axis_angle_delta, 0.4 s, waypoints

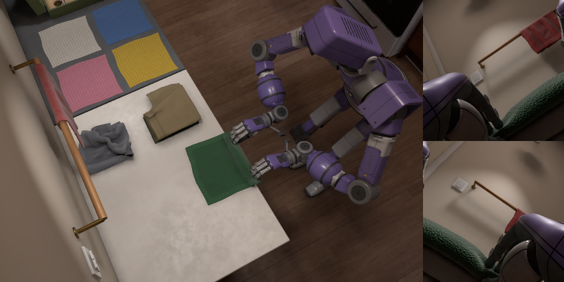R 517 -74 816, 85 4 -53, 53 0 85, 13, tips 16 32 125, 21 61 126, 4 59 126, -13 57 122. L 517 82 815, 85 -3 -53, -53 0 -85, 12, tips 15 -31 125, 21 -57 126, 4 -59 126, -12 -57 122. Base. Camera 960 571 2415, -20 -39 -90, -89 46 0

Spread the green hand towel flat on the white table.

right position: 0.2 0.0 0.4; rotation: 0.57 0.81 -0.14 0.1; gripper: 0.0; thumb: -0.1 0.8 -0.1; index: 0.0 -1.0 -0.1; middle: 0.1 -0.9 -0.1; ring: 0.1 -0.8 0.0
left position: 0.2 0.0 0.3; gripper: 0.0; thumb: 0.0 -1.0 -0.1; index: 0.0 1.0 -0.1; middle: 0.0 1.0 0.0; ring: 0.0 0.9 -0.1
base: 0.0 0.0 0.0
